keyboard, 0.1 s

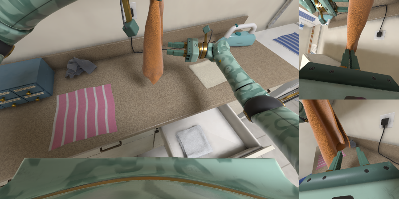R 93 338 486, -98 4 17, 17 0 98, 43. L 8 116 408, 38 42 82, -91 0 42, 5. Base. Head 0 58. Camera 1462, 0 85 53, 100 0 0

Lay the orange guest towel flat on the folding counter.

R> a4 x5 L> z2
